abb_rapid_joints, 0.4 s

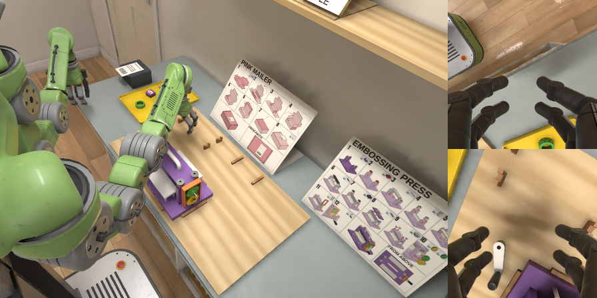R joints -40 43 34 26 42 -116 139, 558 222 102, 8 14 -99, 51 -86 -8, 81, tips 18 -48 146, 18 48 147, -18 49 147, -18 -48 147. L joints 58 -15 89 41 67 -156 -111, 301 558 112, 0 -1 -100, 50 87 -1, 34, tips 19 25 147, 18 -25 147, -18 -25 147, -18 25 146. Torso joints 654. Base. Camera 119 -494 895, 47 48 -74, 78 -62 9
T_ROB_R: MoveAbsJ [-39.8,43.4,34.2,25.8,41.9,-116.0,138.8], vmax, fine, tool0;
T_ROB_R: g_MoveTo 80.6;
T_ROB_R: Set_thumb [18.0,-48.3,146.3];
T_ROB_R: Set_index [18.4,48.3,146.6];
T_ROB_R: Set_middle [-18.4,48.5,146.5];
T_ROB_R: Set_ring [-18.4,-48.5,146.7];
T_ROB_L: MoveAbsJ [58.5,-15.0,89.5,41.1,67.3,-156.3,-111.2], vmax, fine, tool0;
T_ROB_L: g_MoveTo 33.9;
T_ROB_L: Set_thumb [18.8,24.6,146.7];
T_ROB_L: Set_index [18.4,-25.3,146.6];
T_ROB_L: Set_middle [-18.4,-24.9,146.6];
T_ROB_L: Set_ring [-18.4,24.7,146.4];
Set_torso [654.1];
Set_base [0.0,0.0,0.0];

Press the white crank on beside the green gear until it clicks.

T_ROB_R: MoveAbsJ [-41.0,42.1,35.2,25.6,41.4,-116.5,140.7], vmax, fine, tool0;
T_ROB_R: g_MoveTo 69.9;
T_ROB_R: Set_thumb [18.0,-40.3,146.3];
T_ROB_R: Set_index [18.4,42.3,146.6];
T_ROB_R: Set_middle [-18.4,42.5,146.5];
T_ROB_R: Set_ring [-18.4,-42.5,146.7];
T_ROB_L: MoveAbsJ [58.5,-15.0,89.4,41.1,67.3,-156.3,-111.2], vmax, fine, tool0;
T_ROB_L: Set_index [18.4,-25.2,146.7];
T_ROB_L: Set_middle [-18.4,-25.0,146.6];
T_ROB_L: Set_ring [-18.4,24.8,146.4];
